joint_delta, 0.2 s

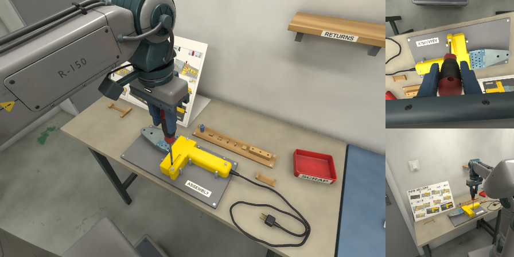R joints 44 -13 44 93 9 96 -6, 377 71 239, -1 0 -100, -10 99 0, 31. Torso joints 253. Camera 192 -193 567, 49 46 -74, 67 -74 -3

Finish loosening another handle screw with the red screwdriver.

R504493500518505487521491
